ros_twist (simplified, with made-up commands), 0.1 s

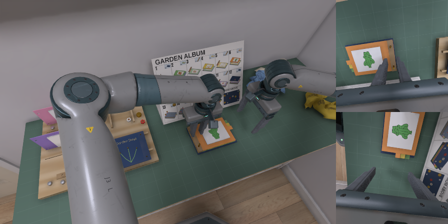R 511 -283 882, 0 0 -100, 100 0 0, 104. L 527 -55 874, -1 0 -100, 0 100 0, 27. Base. Camera 232 176 1522, 54 -19 -82, -32 -95 1

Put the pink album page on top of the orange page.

right_twist: {linear: {x: 0.000, y: 0.000, z: 0.000}, angular: {x: 0.00, y: 0.00, z: 0.00}}
right_gripper: {position: 0.104}
left_twist: {linear: {x: -0.003, y: 0.002, z: 0.015}, angular: {x: 0.00, y: 0.00, z: 0.00}}
left_gripper: {position: 0.027}
cmd_vel: {linear: {x: 0.000, y: 0.000}, angular: {z: 0.00}}
